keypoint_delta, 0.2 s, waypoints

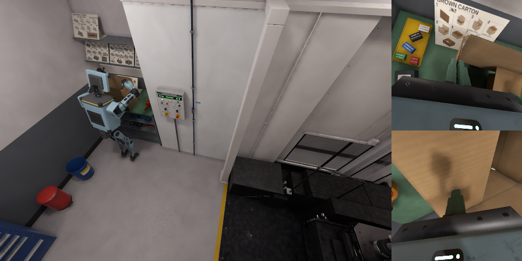R -1095 1430 2128, -24 87 43, -92 -35 19, 0. L -1361 1296 2253, 12 79 59, 98 0 -20, 4. Base. Camera 2589, 0 75 66, 100 0 0

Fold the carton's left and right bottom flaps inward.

R500506499503503495502503495 L501498501491500502500500499 B500500500
